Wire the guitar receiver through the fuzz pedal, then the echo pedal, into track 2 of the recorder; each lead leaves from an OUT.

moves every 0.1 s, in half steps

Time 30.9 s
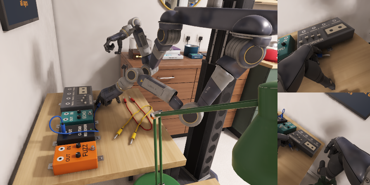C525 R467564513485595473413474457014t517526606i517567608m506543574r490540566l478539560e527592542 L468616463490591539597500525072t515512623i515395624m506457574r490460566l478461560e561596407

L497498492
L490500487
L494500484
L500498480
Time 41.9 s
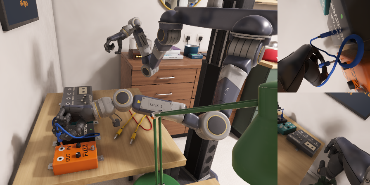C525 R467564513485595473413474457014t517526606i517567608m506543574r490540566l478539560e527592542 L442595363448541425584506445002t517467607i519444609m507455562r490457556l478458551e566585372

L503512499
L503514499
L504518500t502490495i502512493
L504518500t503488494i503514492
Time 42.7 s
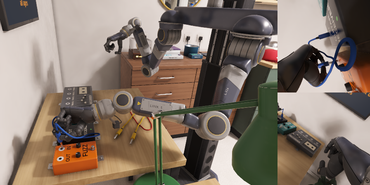C525 R467564513485595473413474457014t517526606i517567608m506543574r490540566l478539560e527592542 L442597363447541425583507445001t514466606i518444609m507455562r490457556l478458551e566586373

L503500497
L505488498
L503480497
L503476499t504484491i504517489
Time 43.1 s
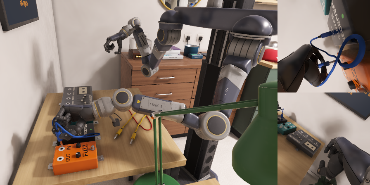C525 R467564513485595473413475457014t517526606i517567608m506543574r490540566l478539560e527592542 L442594363448541425584506445001t515466606i519444609m507455562r490457556l478458551e565585372

L504484500t503489495i502513493
Lt503492496i502510495
hold
hold
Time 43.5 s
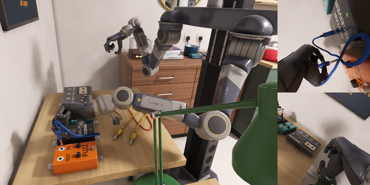C525 R467564513485595473413474457014t517526606i517567608m506543574r490540566l478539560e527592542 L442593363448541425584506445002t517466607i519444609m507455562r490457556l478458551e565584371

hold
hold
L502502501492500508500
L502504501485498515500
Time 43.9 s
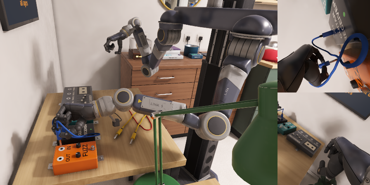C525 R467564513485595473413474457014t517526606i517567608m506543574r490540566l478539560e527592542 L442593363447536423583507445002t517466607i519444610m507455562r490457556l478458551e566586372

L504506500484498517500t502490495i502512493
L504506500485500515500t502491496i502511494
L502508501489500511500
L502510501
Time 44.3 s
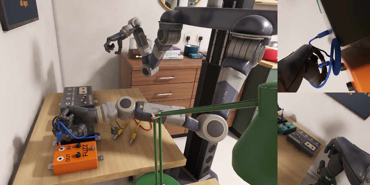C525 R467564513485595473413474457014t517526606i517567608m506543574r490540566l478539560e527592542 L442595363445524420583510445002t517466607i520444610m507455562r490457556l478458551e569591379

L503510499
L503510499
L503514499
L503518499t502489494i501512492
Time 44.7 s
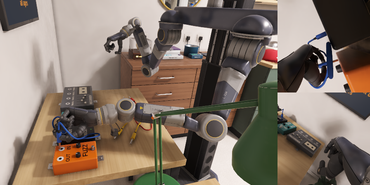C525 R467564513485595473413474457014t517526606i517567608m506543574r490540566l478539560e527592542 L442596363444523420583510445002t516466607i520444610m507455562r490457556l478458551e569592381

L503518497t503488493i502514491
Lt504486493i502515490
Lt505485492i503517489
Lt505483491i504518488
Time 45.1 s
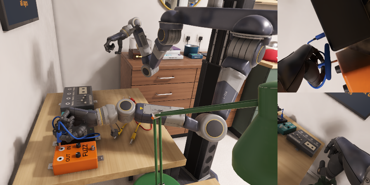C525 R467564513485595473413474457014t517526606i517567608m506543574r490540566l478539560e527592542 L442596363444523420583511445001t514466606i518444609m507455562r490457556l478458551e569592381

L504512495t505482490i504519487
L504502495
L504490495
L503482497
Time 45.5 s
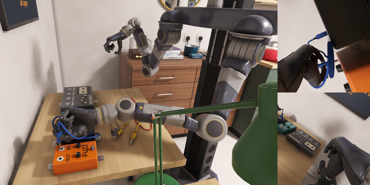C525 R467564513485595473413475457014t517526606i517567608m506543574r490540566l478539560e527592542 L442595363445524420583510445001t515466607i519444609m507455562r490457556l478458551e569592380

L503476499t504484491i503517489
L504482500t503488494i502513492
Lt503491496i502510494
hold
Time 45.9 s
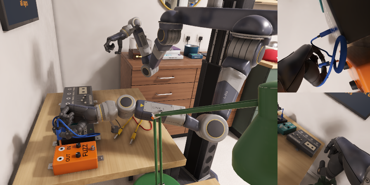C525 R467564513485595473413474457014t517526606i517567608m506543574r490540566l478539560e527592542 L442593363445524420583510445002t516466607i521444609m507455562r490457556l478458551e569591379

hold
hold
L502504501491500496500
L502508501482500490500
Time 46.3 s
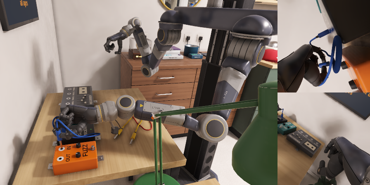C525 R467564513485595473413474457014t517526606i517567608m506543574r490540566l478539560e527592542 L442594363445521419583505445002t516466607i522445609m507455562r490457556l478458551e568591379

L499510502479498489500e489490491
L499512502479498489500
L502512501
L503512499496500498500
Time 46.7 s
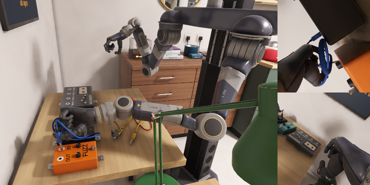C525 R467564513485595473413474457014t517526606i517567608m506543574r490540566l478539560e527592542 L442596363447515417584494446002t516466607i522445609m507455562r490457556l478458551e567590378

L503514497
L503516497t503490495i498511494
L503520497t504489494i499512493
L504524495t505487493i501514491
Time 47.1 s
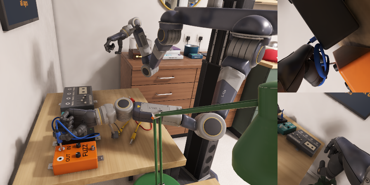C525 R467564514485595473413474457014t517526606i517567608m506543574r490540566l478539560e527592542 L442597364446514417583494445001t512466607i518444609m507455562r490457556l478458551e567590379

Lt506485492i503516490
Lt507484491i504517489
Lt508482489i504519487
L506516490
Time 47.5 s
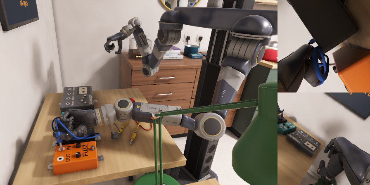C525 R467564514485595473413474457014t517526606i517567608m506543574r490540566l478539560e527592542 L441598364446514417583494445001t511465606i519444609m507455562r490457556l478458551e567591379

L506514490t508483490
L506502490
L506490490
L505484493
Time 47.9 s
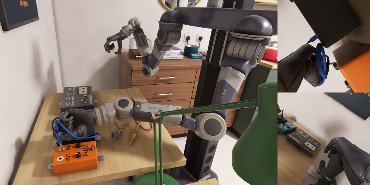C525 R467564513485595473413474457014t517526606i517567608m506543574r490540566l478539560e527592542 L442597363447515416584493446001t513466607i519445609m507455562r490457556l478458551e567590378

L503480497
L503484499t505486492i503515490
L504492502t505491495i502511494
Li502510494
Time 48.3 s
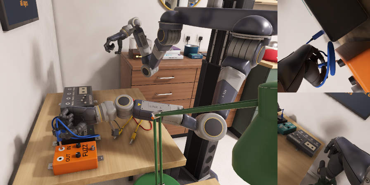C525 R467564513485595473413474457014t517526606i517567608m506543574r490540566l478539560e527592542 L442594363447515416584493446002t515466607i520444609m507455562r490457556l478458551e567590377

hold
hold
R502500496 L503498499
R490504476499500502500 L503490499504500502500
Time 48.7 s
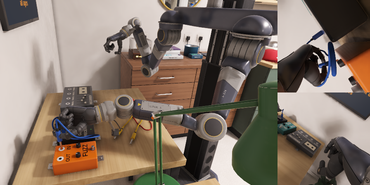C525 R467564513485595473413474457014t517526606i517567608m506543574r490540566l478539560e527592542 L442594363447515417584494446002t516466607i521444609m507455562r490457556l478458551e567590377

R478510454498498504500 L503484499507500503500
R463518428499496508500 L503484499512500503500
R452522406498496514500 L503486499516502504500
R448524396499496519500 L503486499517502505500
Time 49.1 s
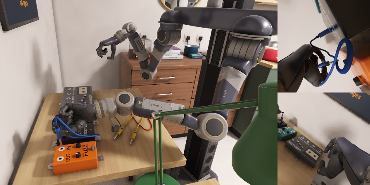C525 R458568498480594472416469456014t517526606i517567608m506543574r490540566l478539560e524596535 L442592363446521418583500445002t516466607i521444609m507455562r490457556l478458551e567589376

R447526393499494519500 L503486497517502505500
R445528393497494518500e501516457 L503488497516500504500
R443528392496494520500e500512463 L503492499514500504500
R443528392498494521500 L504492502510502502500
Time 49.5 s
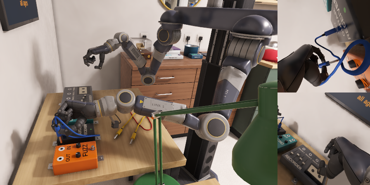C525 R444575471468589469424456452014t517526606i517567608m506543574r490540566l478539560e523599525 L442590363445529422583510445002t516466607i521444609m507455562r490457556l478458551e567588375

R444528390498494521500 L504494500507502503500
R444528390498494521500 L503496499
R445528393496494520500
R444528394496494520500
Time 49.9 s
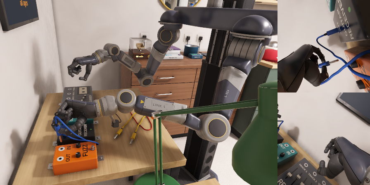C525 R430581447458584465434445449014t517526606i517567608m506543574r490540566l478539560e518599519 L442589363444531423582512445002t516466607i521444609m507455562r490457556l478458551e568588375

R445526397496494520500
R450522407498496516500e454482476
R459518422497498512500
R468514441
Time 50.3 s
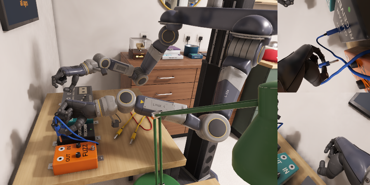C525 R420586427451579463441439447014t517526606i517567608m506543574r490540566l478539560e509596513 L442589363444531423582512445002t516466607i521444609m507455562r490457556l478458551e568588375

R478508460
R489502480499500502500
hold
hold
hold
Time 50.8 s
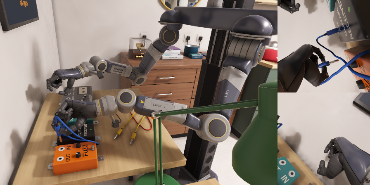C525 R417587423451578462442438448014t517526606i517567608m506543574r490540566l478539560e505594510 L442589363444531423582512445002t516466607i521444609m507455562r490457556l478458551e568588375

hold
hold
R499500502
hold
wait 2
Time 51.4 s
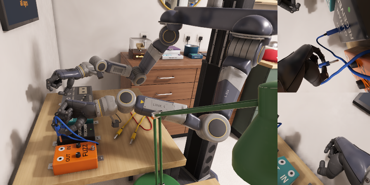C525 R417588423451578462442438448014t517526606i517567608m506543574r490540566l478539560e505594510 L442589363444531423582512445002t516466607i521444609m507455562r490457556l478458551e568588375

L502508501498498504500
L504516502495498507500
L504520502494500508500
L504520502494500508500
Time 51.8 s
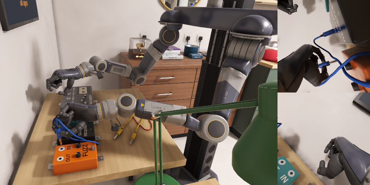C525 R417587423451578462442438448014t517526606i517567608m506543574r490540566l478539560e505594510 L442592363444527422582514445002t516466607i521444609m507455562r490457556l478458551e569591379

L506516502
R502498501 L504510502
L503504499
hold
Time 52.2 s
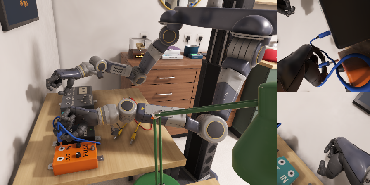C525 R417587423451578462442438448014t517526606i517567608m506543574r490540566l478539560e505594510 L443595363443524421582515445002t516466607i521444609m507455562r490457556l478458551e570593382

hold
hold
L502504501
L502510501
L504514502
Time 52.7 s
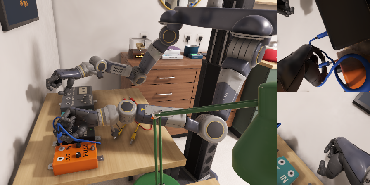C525 R417587424450578462442438448014t517526606i517567608m506543574r490540566l478539560e505594510 L443596363443524421582515445002t516466607i521444609m507455562r490457556l478458551e570594382

L504514502
hold
L502500501
hold
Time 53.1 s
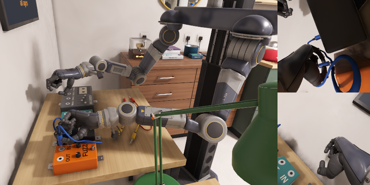C525 R417587424450578462442438448014t517526606i517567608m506543574r490540566l478539560e505594510 L443598363443524421582515445002t516466607i521444609m507455562r490457556l478458551e571594384

hold
L500508496515500491500t503487493i501514491
L498520495529500482500t503486492i501515490
L500528496531500478500
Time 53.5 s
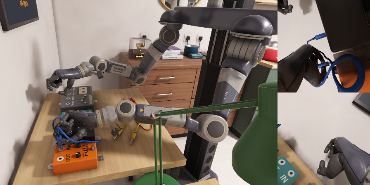C525 R417587424450578462442438448014t517526606i517567608m506543574r490540566l478539560e505594510 L442600363445536425583516446001t514466607i518444609m507455562r490457556l478458551e569591379

L503534497526500480500t505483490i504518488
L503536497515500489500t506480488i505520486
L503542497507498494500t507478486i505522484
L503540497t508476485i506524482
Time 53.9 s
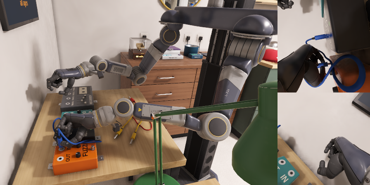C525 R417587424450578462442438448014t517526606i517567608m506543574r490540566l478539560e505594510 L443603363447548430584516448000t511465606i518444609m507455562r490457556l478458551e567588375

Lt510474483i507526479
Lt510473482i507527478
hold
Ri500499500 Lt510474482i507526478
Rt500503499i500497499m500500499r500500499l501500499 L501508498t508481488i504519485m500500503r500501502l500501501
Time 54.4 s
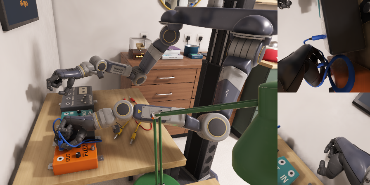C525 R417587424450578462442438448014t517526606i517567608m506543574r490540566l478539560e505594510 L443605363448549430584516448000t511465606i518444609m507455562r490457556l478458551e567588375

Rt500501500i500499500m500500501r500501500l501500500 L501498498t507495497i501503495m500501506r500502506l501501503
Rt500504499i500497499m500500499r500500499l500500499 L501496498t505507501i499490499m500501511r500501506l501502507
Rt500500501i500501500m500500501r500500501l500500501 L503496499t504510501i498488499m500501508r500502507l501501504
L504486502t503510502i498489501m500500503r500501505
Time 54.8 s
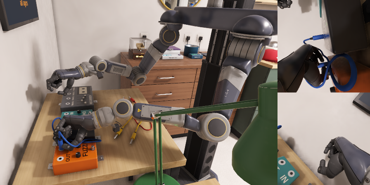C525 R417587423451578462442438448010t517529606i518565607m506543574r490540566l479539559e505594510 L443604363449550430584514448009t516471606i518436607m507457571r490459563l479460556e567588374

Ri500501500 L508480506t503507500i499493500m499500503r500501503l500500502
L519478521t502503500m499500503
L536478539t500499499i500500499m500500502r500500501l500501503
L554466553t499493498i501506498m500499499r500500499l500500501e531522509
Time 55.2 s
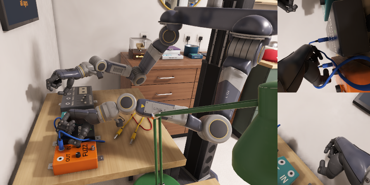C525 R417587423451578462442438448012t517528607i518566607m506543575r490540567l479539560e505594510 L447600367449550430584514448018t518476607i517430607m506457575r490460566l478461559e570590375

L573452559502500501500t500486496i502513496m500500497r500500497l501500498e537524509
L586440549511494500500t501482493i503516493m500500497e540524512
R507498499500502500500 L595434537522490498500t501488496i502511496m500500497r500500497l501499497
R524496490498506495500 L600432525534486497500t499511504i498491505m500500502r500500502l500500502
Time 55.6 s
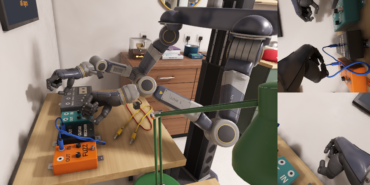C525 R417587423450578463441438448012t517528607i518566607m506543575r490540567l479539560e506595510 L465588378451555433586519453000t518459601i520445601m506457571r490460563l479460556e579595378

R545494480495512487500 L604434511542482498500m500500502r500500502l500501503
R572496472493522480500 L608438500543482496500m500500502r500500502
R594500468491528475500 L612444492543482496500m500500502r500500502
R606506469488532471500 L615450485542482498500t500501500i500499500
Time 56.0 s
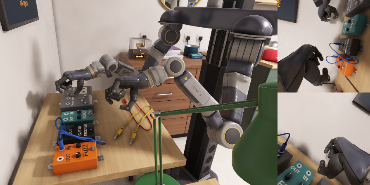C525 R432587418457583465426445461012t517528607i518566607m506543575r490540567l479539560e513599502 L489575380459575448591530472014t517474606i517433608m506457573r490460565l479461559e584598381

R611510473488534471500 L615456479540484497500
R614516476488532471500 L615462474540484497500
R615522479488532471500e517504475 L616468471541484495500e524494480
R614530482489532469500 L618474467541484495500
